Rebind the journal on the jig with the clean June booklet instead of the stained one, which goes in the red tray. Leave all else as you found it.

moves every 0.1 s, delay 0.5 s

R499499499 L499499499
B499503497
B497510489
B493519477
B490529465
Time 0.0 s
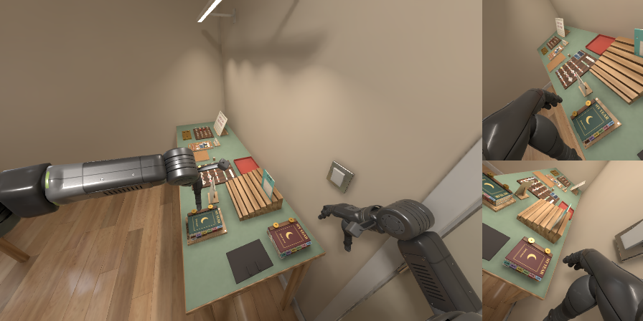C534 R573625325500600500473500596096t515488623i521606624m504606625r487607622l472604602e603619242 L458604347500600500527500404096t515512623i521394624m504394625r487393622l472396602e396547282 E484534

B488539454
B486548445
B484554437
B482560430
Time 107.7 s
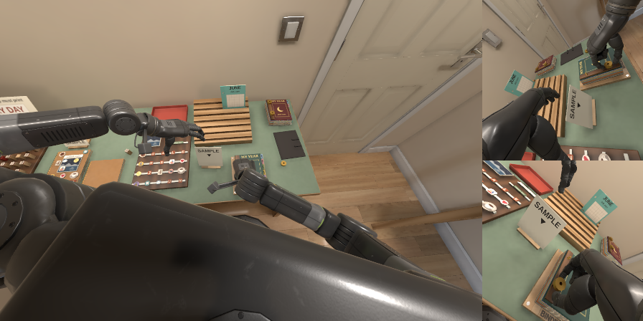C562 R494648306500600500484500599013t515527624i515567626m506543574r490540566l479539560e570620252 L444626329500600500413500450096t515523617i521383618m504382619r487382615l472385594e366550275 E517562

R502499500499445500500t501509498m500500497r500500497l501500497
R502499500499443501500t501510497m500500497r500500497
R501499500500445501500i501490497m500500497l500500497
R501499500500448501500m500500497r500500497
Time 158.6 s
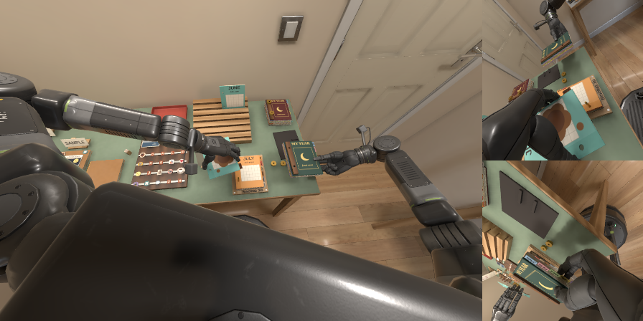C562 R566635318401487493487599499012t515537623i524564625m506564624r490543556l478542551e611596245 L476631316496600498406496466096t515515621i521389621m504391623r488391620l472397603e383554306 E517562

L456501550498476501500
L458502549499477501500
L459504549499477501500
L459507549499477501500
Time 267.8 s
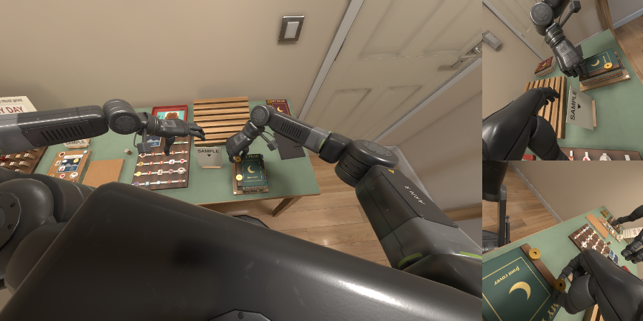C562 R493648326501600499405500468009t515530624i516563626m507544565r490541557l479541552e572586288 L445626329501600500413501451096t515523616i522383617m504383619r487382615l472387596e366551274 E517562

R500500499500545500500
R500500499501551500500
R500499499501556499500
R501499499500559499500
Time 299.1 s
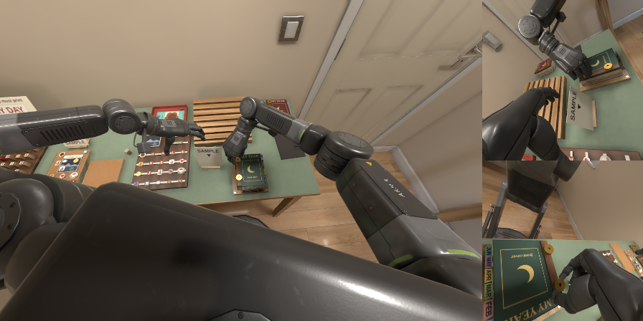C562 R492648327500600500436501423011t515528624i515565626m506544574r490541566l479539560e555582293 L445626329501600500413501452096t515523616i522383617m504383619r487382615l472387596e366551274 E517562

Rt501509497i501490497m500500497
Rm500500497r500500497
R501499499500507500500m500500497r500500497l500500498
R501499499500528500500e530505494
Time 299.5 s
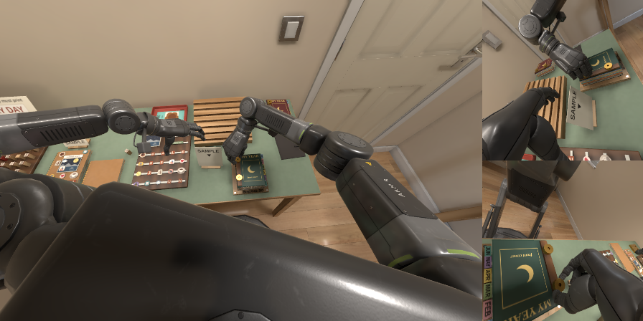C562 R492648327501600501436501423009t515530624i516563625m506544572r490541563l479539557e555582292 L445626329501600500413501451096t515523616i522383617m504383619r487382615l472387596e366551274 E517562

R502499499500546500500m500500497r500501497l500501498
R502499499500552501500
R502499499501551501500e544505485
R501499499501548500500m500501498r499501499l500501499
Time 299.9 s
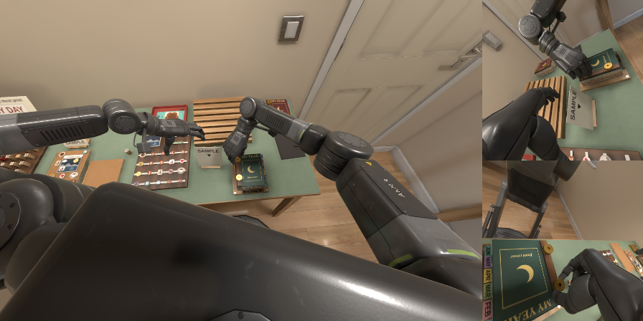C562 R492648327501600501435501424009t515530624i516563625m506544568r490540560l480539554e555582292 L445626329501600500413501451096t515523616i522383617m504383619r487382615l472387596e366551274 E517562

R500499499500546501500e524512483
R500499499500545501500e513528476
R501499499501545501500t502509498r500502499l500501499
R501499499501545500500
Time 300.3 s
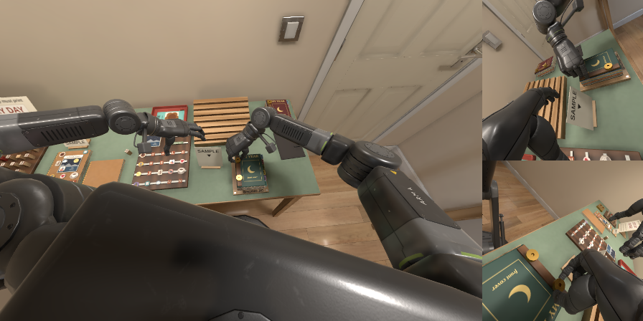C562 R492648327501600500403501475009t515530624i516563625m506544565r490541557l479540552e571586288 L445626329501600500413501451096t515523616i522383617m504383619r487382615l472387596e366551274 E517562

R501499499501549500500
R500499499501554500500
R500499500501558500500e461532485
R500499500500559500500e453525491
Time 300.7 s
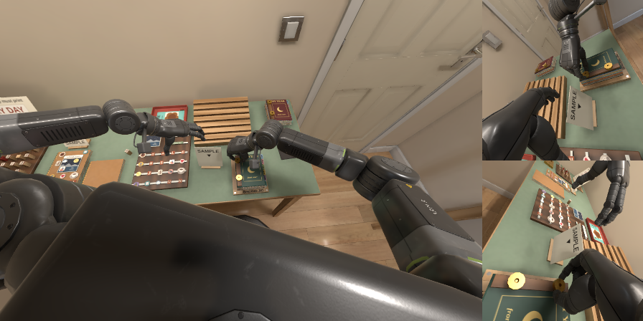C562 R492648326501600499408501540009t515530624i516563625m506545563r490542556l479541551e582591281 L445626329501600500413501451096t515523616i522383617m504383619r487382615l472387596e366551274 E517562

R500498500501545499500t501504499i500495499
R500498499501521499500t500501500i500501500
R501498499500491499500t500499500i500501500
R501498500500463499500t501498500i501502500e531484509
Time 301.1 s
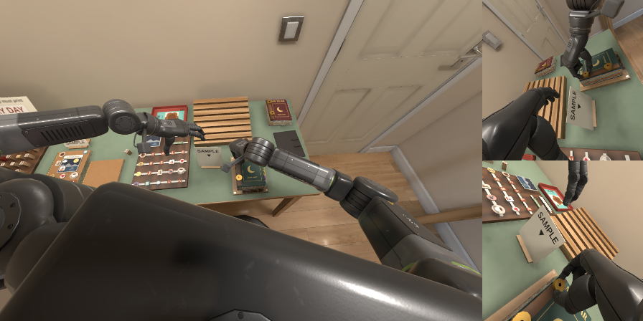C562 R492648326500600500457500590009t515530624i516563625m506545563r490543556l478542550e577604272 L445626329501600500413501451096t515523616i522383617m504383619r487382615l472387596e365551274 E517562

R502499500500447499500i500502500
R502499499499442500500t500497500i500503500
R501499499499445500500t500495500i500505500m500499505r500499502l500500503
R501499500500450500500i500504500m500498507r500498506l500499503
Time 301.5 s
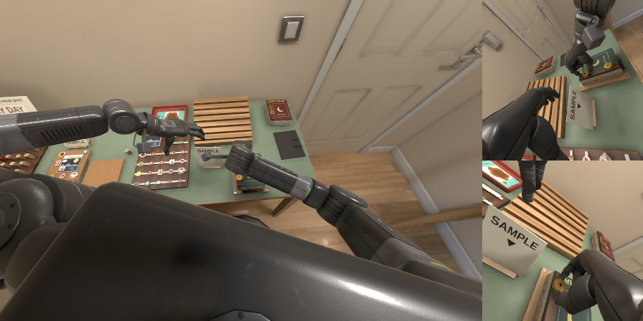C562 R492648327500600500505500600011t514529624i515565625m506545563r490543556l478542550e564611269 L445626329501600500413501451096t515523616i522383617m504383619r487382615l472387596e366551274 E517562

R500499500500454501500i499503500m500498508r500498504l501498506
R501499500499455501500t500498500m500500506r500498506l500499503
R501499500499456500500m500501504r500499505l501498503e488477520
R501499501500455500500i500501500m500500502r500499505l501499503
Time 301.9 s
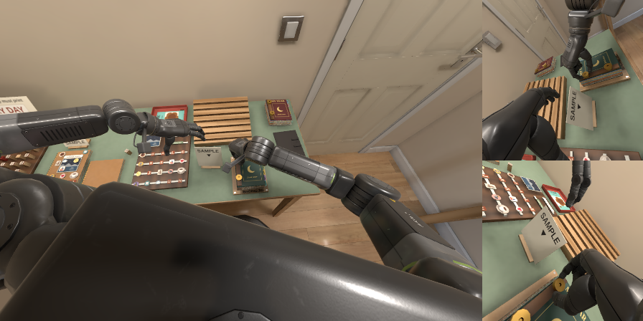C562 R492647326501600500437501577015t515526624i516568625m506545563r490543556l478542550e578602274 L445626329501600500413501451096t515523616i522383617m504383619r487382615l472387596e365551274 E517562

R501498500500453501500m500500502r500500502l501499503
R500498499499450501500r500500501
R500499499499446500500l500500501
R499499499500447500500t500502500i500498500
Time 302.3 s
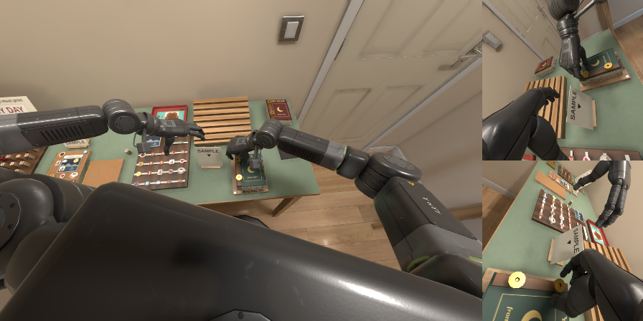C562 R492648326501600500403501522020t515522624i515571625m506543572r490541562l478540556e582589282 L445626329501600500413501451096t515523616i522383617m504383619r487382615l472387596e366551274 E517562

R500500498500465500500t500508500i500492500
R501500499500486500500t500502500i500498500
Rt501506499i501494499m500500498r500500499l500500499
R502499499t500502500i500497500m500501500r500500501l500500501
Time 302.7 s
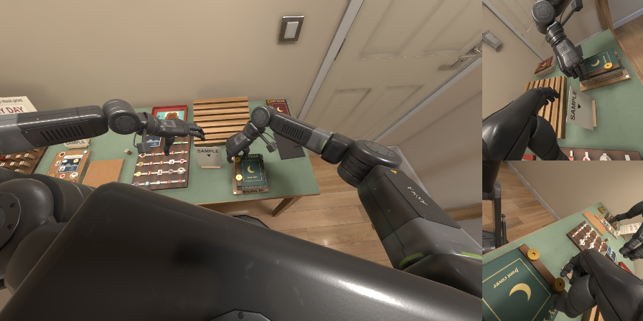C562 R492647327500600500410500455021t515522624i515572625m507543574r490540566l479539559e571585288 L445626329501600500413501451096t515523616i522383617m504383619r487382615l472387596e365551274 E517562

Rl500500501
Rt500501501i500497501r500500501
R500499499500503500500t500500501i499500500
R500500499500523499500t500502500i500496499r500500499l500500499e525503496
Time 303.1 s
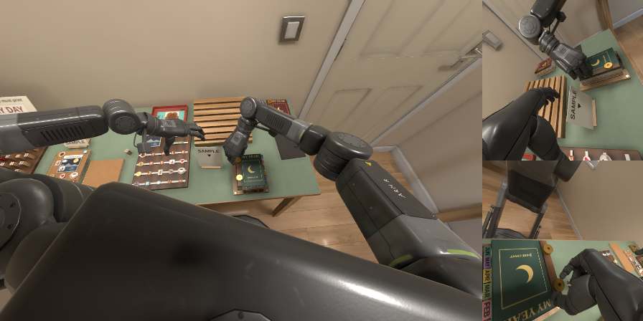C562 R493648326500600500436500423015t515526624i515568625m507543574r490540566l479539559e556583292 L445626329501600500413501451096t515523616i522383617m504383619r487382615l472387596e366551274 E517562

R501500499501544500500t501507498i501492497m500500497r500500497l501500497
R502500499501552500500t501510497i502490497
R502499499500551501500m500500497r500500497l501501497
R501499499500549501500t501510497i501489497m500500497r500500497l501501497
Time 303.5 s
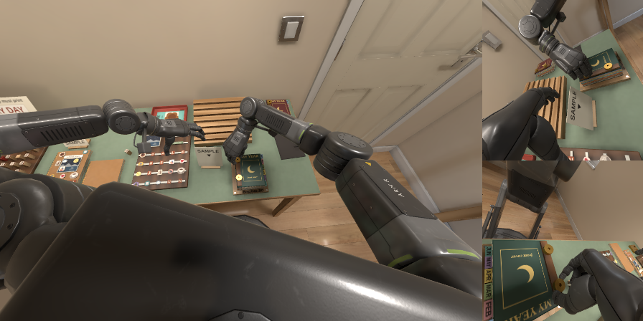C562 R492648326500600500436500423011t515528624i515565626m507544574r490540567l478539560e555582292 L445626329501600500413501451096t515523616i522383617m504383619r487382615l472387596e366551274 E517562

R500499498500547501500t502510497m500500497r500500497e528508484
R500499498501545501500m500500497r500500497l500500498e516522479
R500499498501545501500t503510498m500500497r500500497l500500498e507530476
R501499499501545500500
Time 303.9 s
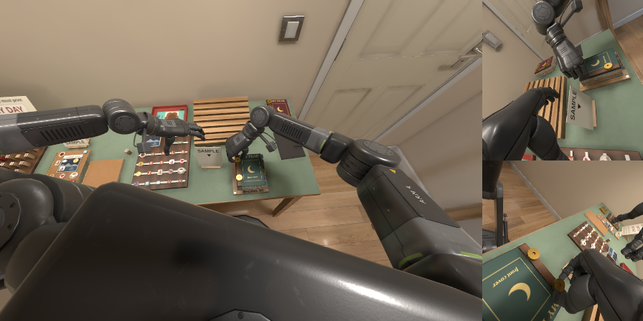C562 R492648327502600500404502471010t514529624i516564625m507544572r490540564l479539557e570585289 L445626329501600500413501451096t515523616i522383617m504383619r487382615l472387596e366551274 E517562

R501499499501548500500m500500497r500501497l500501498
R500499499501554500500
R500499499501558500500m500500497e464533483
R500499499501559500500r499501499l500501499e455526490
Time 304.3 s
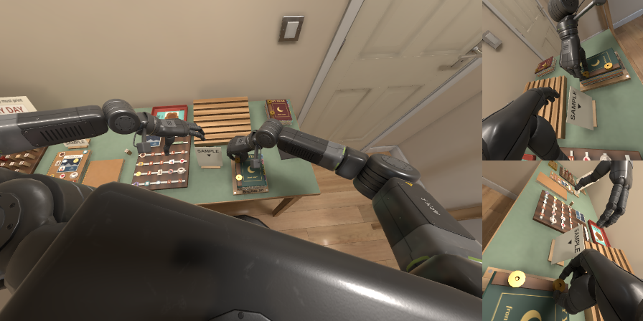C562 R492648326501600500407501536010t514529624i515563625m507544568r490540560l479540554e582590281 L445626329501600500413501451096t515523616i522383617m504383619r487382615l472387596e366551274 E517562

R500499499501549500500
R500498499501528500500
Rm500501499r500501499
hold
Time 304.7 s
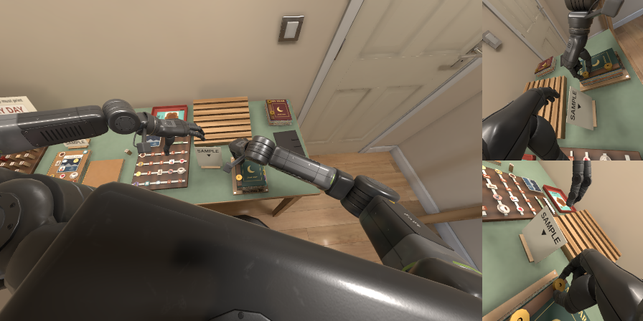C562 R492648327501600500453501588009t514530624i515564625m507544565r490541557l479541552e578603273 L445626329501600500413501451096t515523616i522383617m504383619r487382615l472387596e365551274 E517562

hold
Rt503506499i501494499
R500499499t500501500i500499500
Rt500499500i500501500
